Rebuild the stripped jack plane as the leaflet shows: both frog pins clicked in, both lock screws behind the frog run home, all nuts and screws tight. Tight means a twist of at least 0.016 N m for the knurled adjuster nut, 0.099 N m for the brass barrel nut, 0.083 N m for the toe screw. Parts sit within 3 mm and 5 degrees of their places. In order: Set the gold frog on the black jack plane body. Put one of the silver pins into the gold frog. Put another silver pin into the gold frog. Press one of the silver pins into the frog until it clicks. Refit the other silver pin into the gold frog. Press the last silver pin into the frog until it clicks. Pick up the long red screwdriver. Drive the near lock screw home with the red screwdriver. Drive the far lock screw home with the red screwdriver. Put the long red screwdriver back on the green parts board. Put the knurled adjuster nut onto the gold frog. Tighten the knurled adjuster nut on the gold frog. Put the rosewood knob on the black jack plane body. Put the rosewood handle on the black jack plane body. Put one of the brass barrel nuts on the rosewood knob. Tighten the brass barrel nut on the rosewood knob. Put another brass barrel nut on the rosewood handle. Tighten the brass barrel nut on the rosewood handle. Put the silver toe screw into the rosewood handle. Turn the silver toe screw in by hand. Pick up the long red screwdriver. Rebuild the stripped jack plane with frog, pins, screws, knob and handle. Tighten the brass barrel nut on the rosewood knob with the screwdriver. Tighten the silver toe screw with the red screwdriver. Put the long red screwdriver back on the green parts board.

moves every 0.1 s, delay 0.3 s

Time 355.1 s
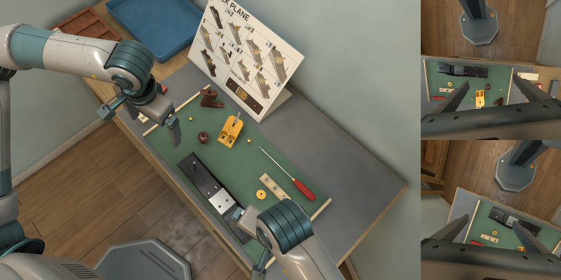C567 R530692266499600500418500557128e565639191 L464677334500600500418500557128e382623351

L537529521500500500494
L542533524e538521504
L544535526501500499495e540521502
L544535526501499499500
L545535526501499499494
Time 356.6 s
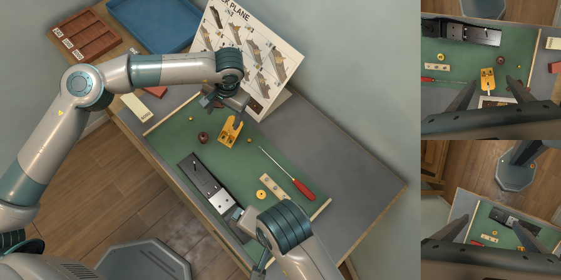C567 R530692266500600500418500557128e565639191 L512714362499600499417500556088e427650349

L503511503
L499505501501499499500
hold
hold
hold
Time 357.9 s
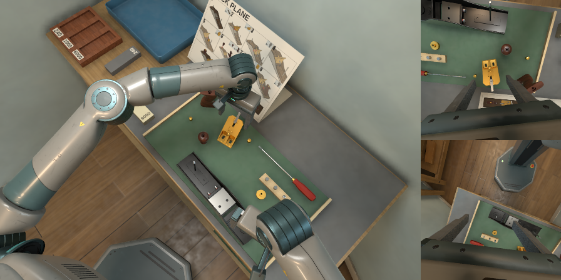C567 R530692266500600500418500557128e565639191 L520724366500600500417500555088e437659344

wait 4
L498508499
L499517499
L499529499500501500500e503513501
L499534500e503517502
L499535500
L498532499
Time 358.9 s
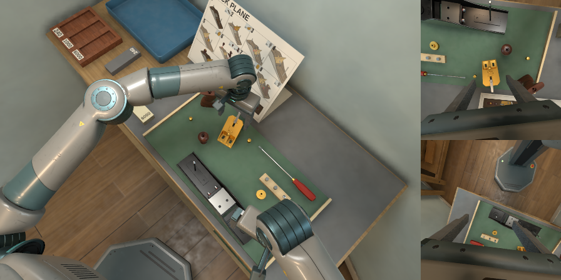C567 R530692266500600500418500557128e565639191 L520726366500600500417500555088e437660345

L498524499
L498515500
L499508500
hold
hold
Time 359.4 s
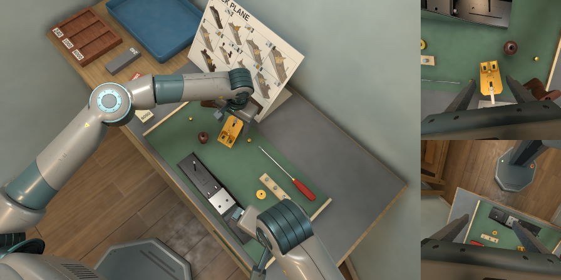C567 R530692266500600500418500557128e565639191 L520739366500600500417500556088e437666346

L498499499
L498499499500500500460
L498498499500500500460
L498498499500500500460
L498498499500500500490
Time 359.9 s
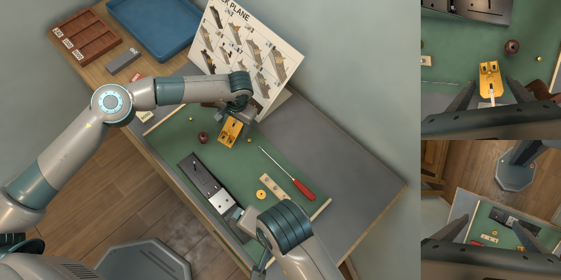C567 R530692266500600500418500557128e565639191 L520742366500600500417500556088e437668347

L498498499500500500490
L498498499500500500490
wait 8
L498486499
L498473498500499500500
L497454492500497499500
L493442483500493499500
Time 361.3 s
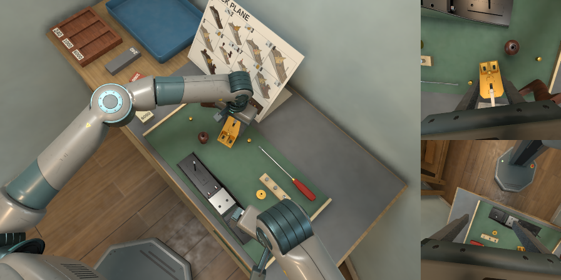C567 R530692266500600500418500557128e565639191 L520742366500600500417500556060e437668347

L488444467500482500500
L483455452500470500500
L479467441500462500500e480463500
L478474436499460500500e481463498
L477478433499459500500e484464494
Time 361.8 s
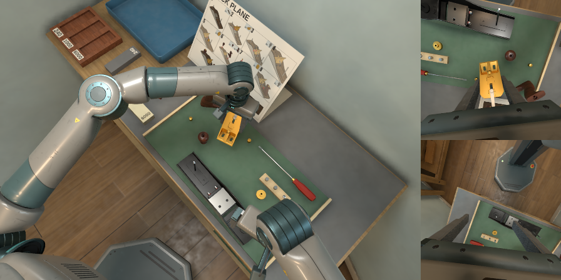C567 R530692266499600500418500557128e565639191 L518724360500600500411500545060e434658346

L476482432499458500500e488465491
L476492432499456500500e492469488
L477503434499456500500e496473487
L480516442498459500500e501481487
L483524452499464500500
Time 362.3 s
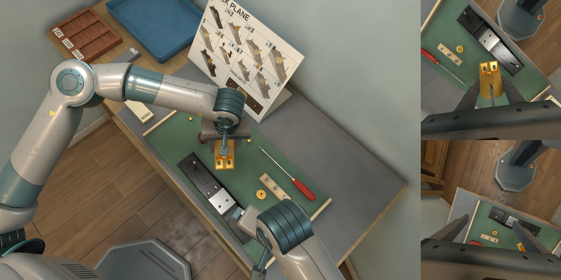C567 R530692266499600500418500557128e565639191 L510715333501600501401501489060e426641345

L488524465499472500500
L491518477499481500500
L495509488499490500500
L496503495
hold
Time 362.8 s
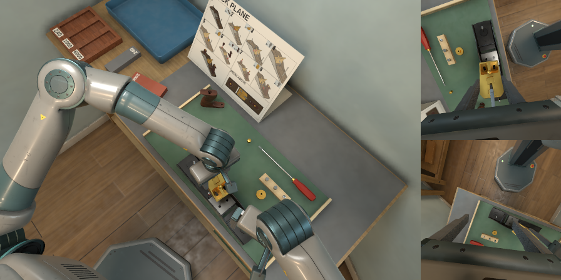C567 R530692266499600500418500557128e565639191 L503722312500600501419501441060e425632340

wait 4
L499498499
hold
hold
L499498500
hold
hold
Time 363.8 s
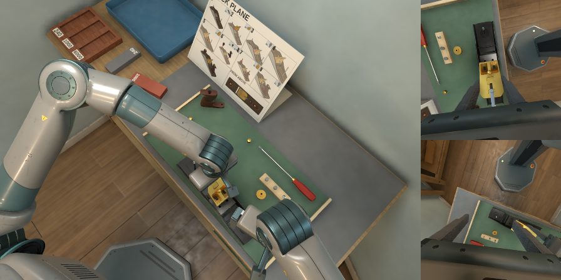C567 R530692266500600500418500557128e565639191 L503724310500600500423500436060e426632339

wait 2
L503500494
L507504490
L510513486
L509521487
L505527491
L502528496
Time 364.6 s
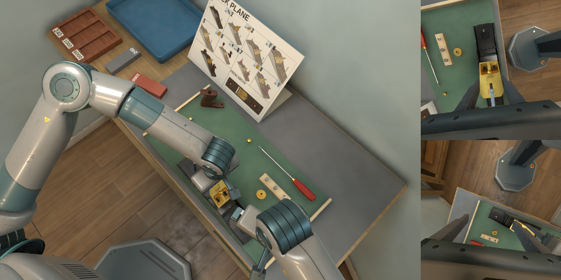C567 R530692266500600500418500557128e565639191 L504726309500600500423500436060e428633339

L498522500
L497514501
L497506501
L497501501
hold
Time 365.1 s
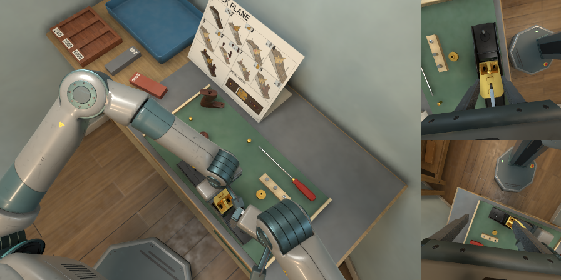C567 R530692266499600500418500557128e565639191 L506737306500600500423500436060e433639338

hold
hold
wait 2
L498499500500500500520
hold
hold
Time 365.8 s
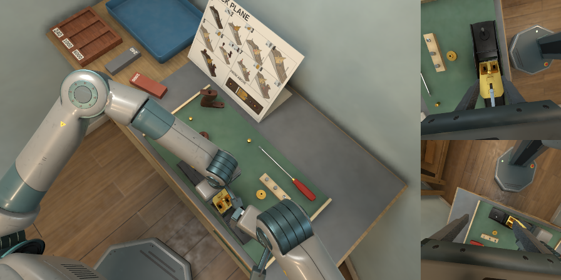C567 R530692266499600500418500557128e565639191 L506738306500600500423500436060e433640339

L499500500
hold
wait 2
L498488500e498492497
L498475500e495486496
L498456500
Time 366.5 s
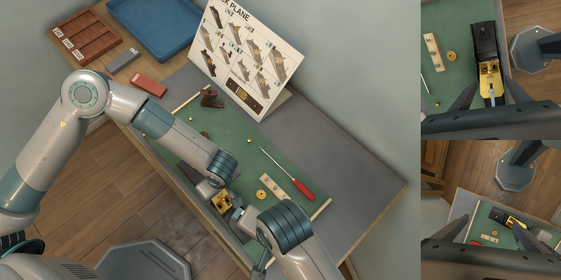C567 R530692266500600500418500557128e565639191 L506738307500600500423500436080e433640339

L496444501
L485443509
L472453518
L461470525
L459485527e459490519
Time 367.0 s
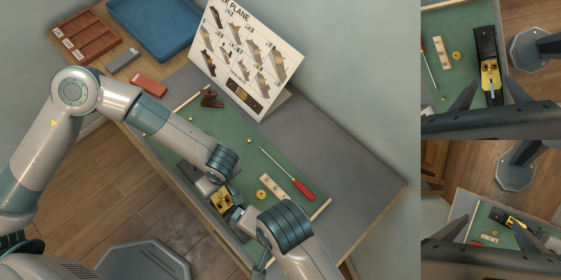C567 R530692266500600500418500557128e565639191 L506727307500600500423500436080e430634337

L465495522e467495516
R500500501500500500493 L475498516
R503505507498501501500 L486499508
R507512516496502502481
R512521529493503503500
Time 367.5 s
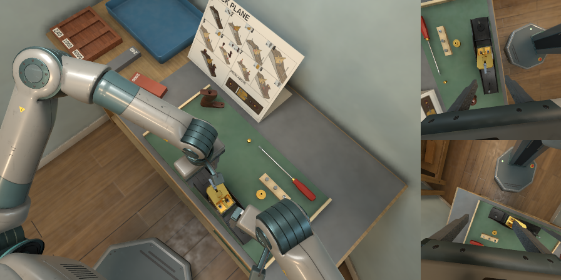C567 R529692267500600500418500557128e565639191 L493715316501600500423500436080e414627343

R515528539491504504486e502507548
R518533546490505505500e500509555
R519535548490505506486e498512559
R520535548490505506500
R520535548491505507486
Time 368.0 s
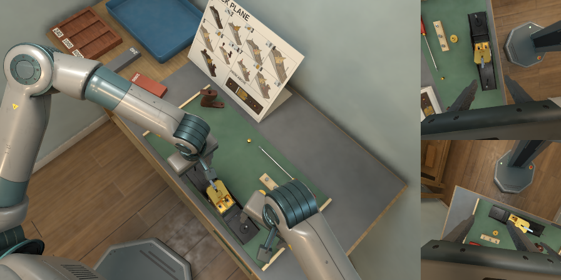C567 R533697274496600493419501559093e566640201 L489715318500600500423500436080e411627345

R519535548491506507500
R519536549492506507486
R519535549492506507500e485527566
R519534549492506508486
R518533548493506508500
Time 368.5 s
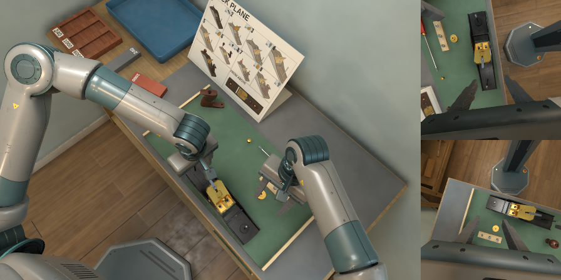C567 R542712295484596479424502565065e565647225 L489715318500600500423500436080e411626345

R517532546494506508489
R514529541495505507500
R511526535496505506500
R507523526497504504500
R502520515
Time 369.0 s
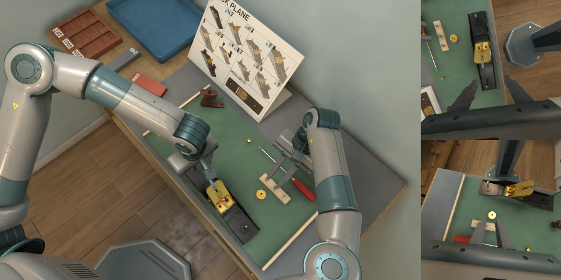C567 R550727315470590469430501571026e557660251 L489715318500600500423500436080e411626344

R498516505
R497509500500500500500
hold
hold
hold
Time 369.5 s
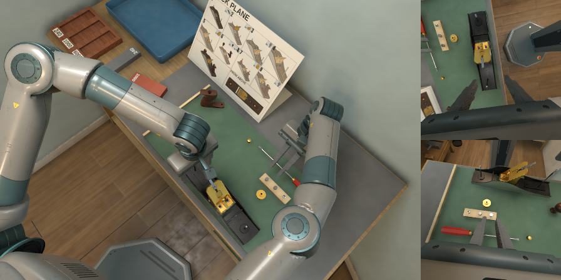C567 R553737325463587466433500575026e548673268 L489715318500600500423500436080e411626344

hold
hold
R498499498
R497498497
hold
hold
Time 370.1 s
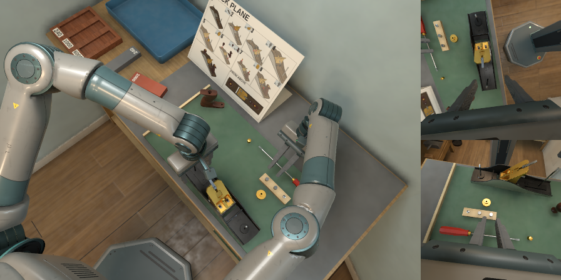C567 R553738325463586466433500574026e547674268 L489715318500600500423500436080e411626344

hold
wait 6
R496503497
R494508495
R493514494
R492517493
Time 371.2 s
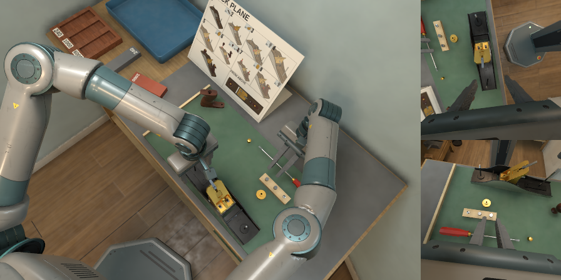C567 R553738325463586466433500574026e548673267 L489715318500600500423500436080e411626345

R493517493
R493515494
R494510496
R496506497
R497503498
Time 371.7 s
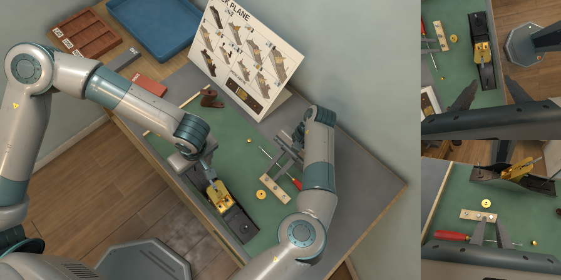C567 R551743323463586466433500574026e551675264 L489715318500600500423500436080e411626345

hold
hold
hold
R499498499500500499474
hold
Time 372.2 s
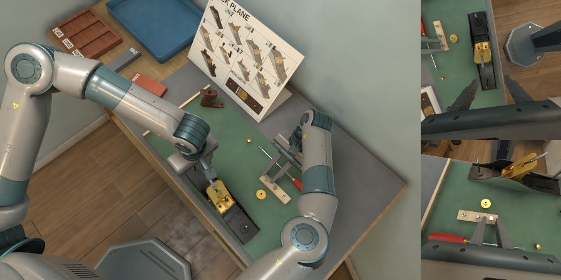C567 R550747322463586466433500574026e552676263 L489715318500600500423500436080e411626345

hold
hold
hold
R498499499
hold
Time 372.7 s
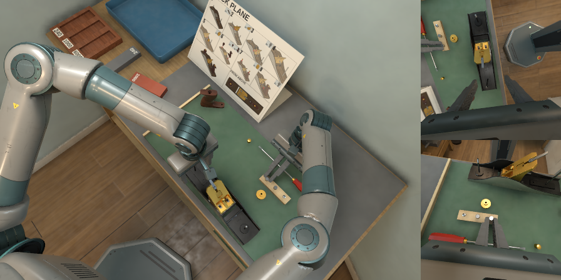C567 R550747322463587466433501575011e552676263 L489715318500600500423500436080e411626345

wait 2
R499496499 L483499511
R499491499 L469499520
R498481499 L469499520
R497471498500501499500e497483502 L480499512
R493464494501508496500
R489463489502517491500
R482469483504528488500
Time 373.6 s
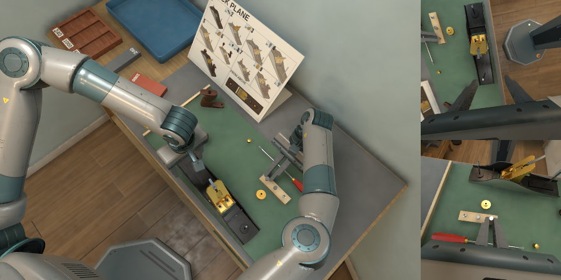C567 R550743322463587466433501575011e553675262 L482715323500600500423500436080e404627348

R475477479505536486500
R470483476506543487500
R467485474508548490500e522468430
R466485473509551494500e518471427
R464484472510553499500e514475427
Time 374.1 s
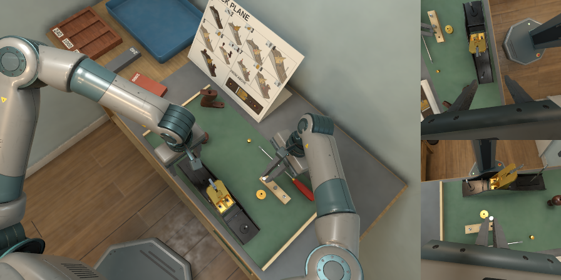C567 R544731317469593481461505592011e560660247 L481715324500600500423500436080e402627349

R463485472510553504500e511482428
R463486472511553509500
R463491473510551514500
R465497474510549518500
R471510479508537517500
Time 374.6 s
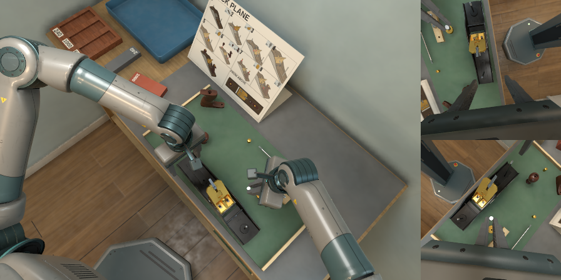C567 R530726306474595515533494594011e567648217 L481714324500600500423500436080e402627349

R480526486505522511500e509526476
R489533493
R494529498
R497518499
hold
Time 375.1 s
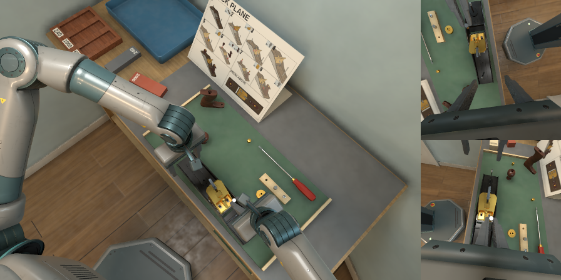C567 R519727297472587541577495563011e570650193 L481714323500600500423500436080e402627349

hold
hold
R499500500
hold
hold
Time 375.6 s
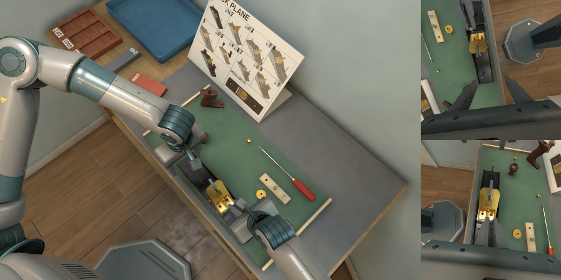C567 R518735296472586542579496561011e572655194 L481714324500600500423500436080e402627349

hold
R499499500
R499499501
hold
hold
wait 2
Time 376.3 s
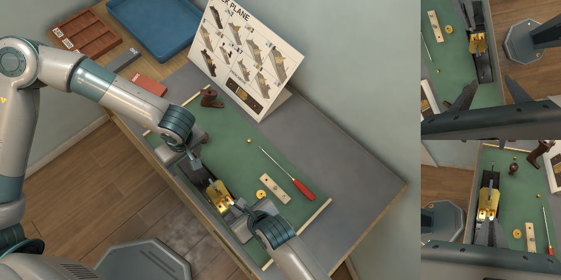C567 R518736297472586541579497561011e572655194 L481715324500600500423500436080e402627349

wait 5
R496502502
R494506505
R491511509
R491514511
R492513508
R495510504
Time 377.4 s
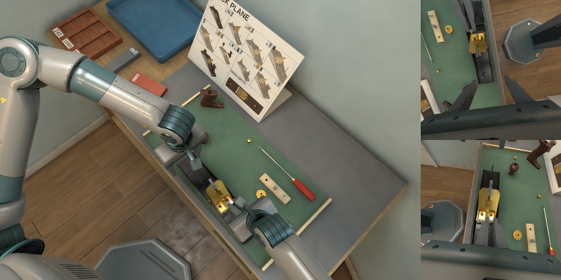C567 R518737298472587541579497561011e572655196 L481715324500600500423500436080e402627349

R497506501
hold
hold
R498500500500500500510
R498500500500500500504
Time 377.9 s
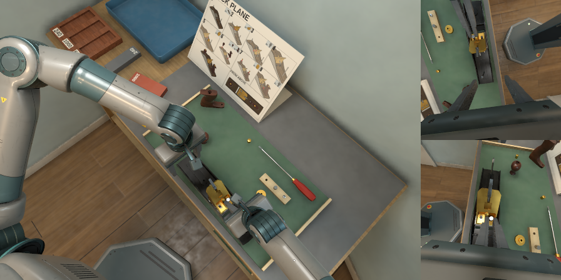C567 R516742300472586541579497561011e572657201 L481715324500600500423500436080e402627349

hold
hold
hold
hold
hold
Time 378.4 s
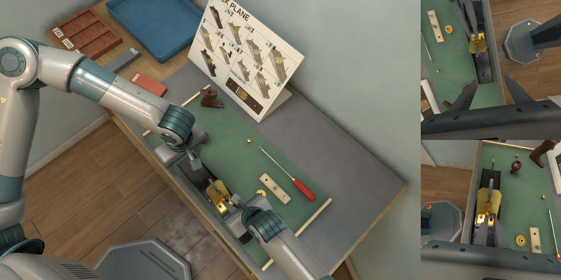C567 R516742301471586541579497561015e572657201 L481715324500600500423500436080e402627349

hold
R500496499
R501493497
R504484492e499494487
R508474488
R514462484500501500500
R519457482498505500503
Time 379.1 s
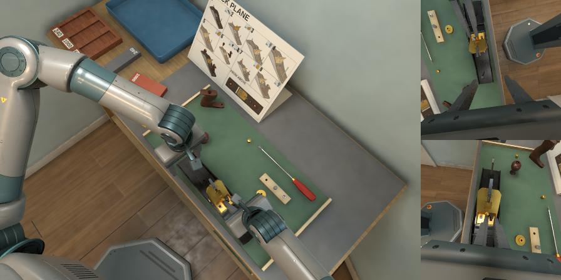C567 R516742300471586541579497561015e572657201 L481715324500600500423500436080e402627349

R524466490494518500500
R526482499490533499503e491472505
R528497510489546498500e488464526
R530504515490552497500e488467536
R532506518494554497500e495487538
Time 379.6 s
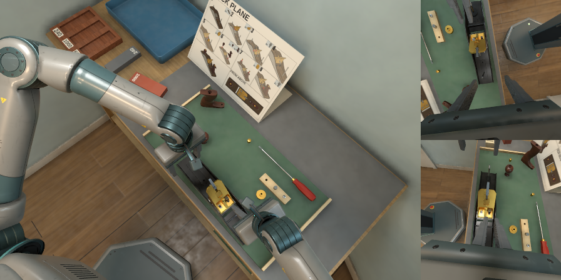C567 R522728295474587542583498556018e571654189 L481714323500600500423500436080e402627349

R534507518498555497505e501506539
R534507518503556496500e502511540
R534507518507557495500e498506544
R531509518510551495500e495502543
R526513517510542495500
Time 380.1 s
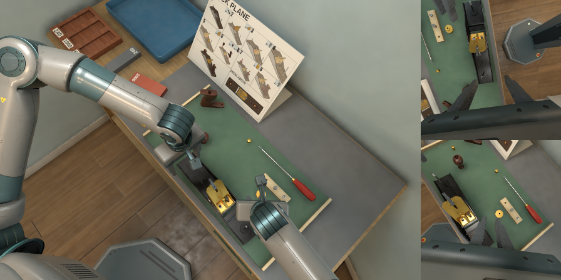C567 R535729300505593537599499489025e568645201 L481714324500600500423500436080e402627349

R520517513508528497500
R513518508505515498500
R507514504
R502507501501502499500
hold
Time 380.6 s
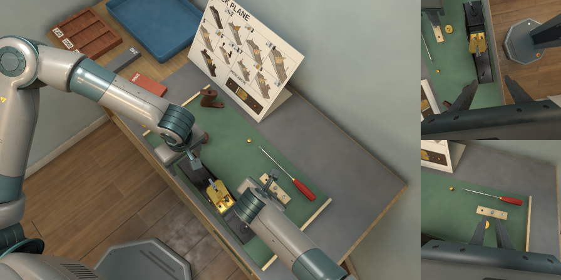C567 R548734307534588533571499429025e567647217 L481715324500600500423500436080e402627349

hold
hold
hold
hold
hold
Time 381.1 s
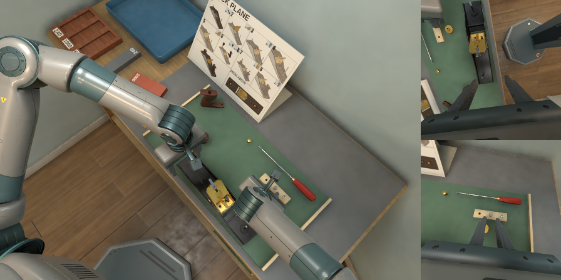C567 R550738308537587533567500425025e568650219 L481715324500600500423500436080e402627349

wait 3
R501503502
R503508505
R505514507
R506517507
R506516506e501510508
R504514505e501508507
R502510503e500506506
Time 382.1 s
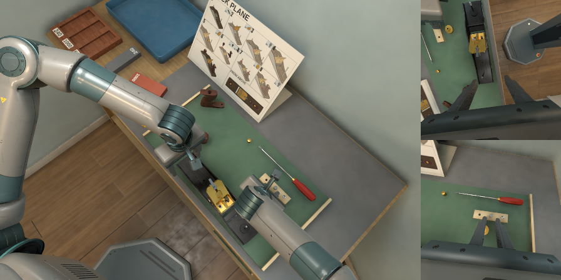C567 R551740310537587533567500426025e568651220 L481715324500600500423500436080e402627349

R501506502e500505505
R501503501e500503503
hold
hold
hold
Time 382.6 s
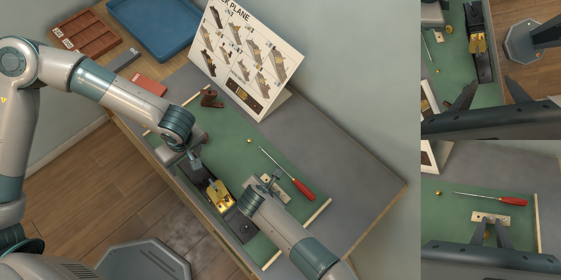C567 R553746312537587533567500425025e568654222 L481715324500600500423500436080e402627349

R498498500500500500475
hold
hold
R499499499
hold
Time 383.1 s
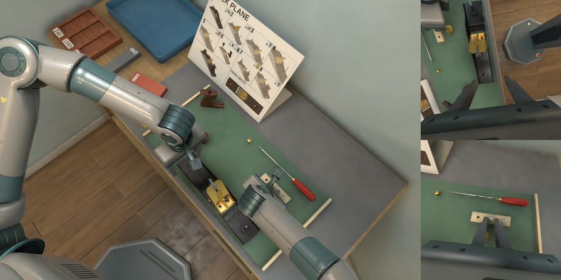C567 R554747312537587533567500425011e568655222 L481715324500600500423500436080e402627349

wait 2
R499495500
R499490500
R499478500
R497467499500498500500
R487460494496488502500e496478484
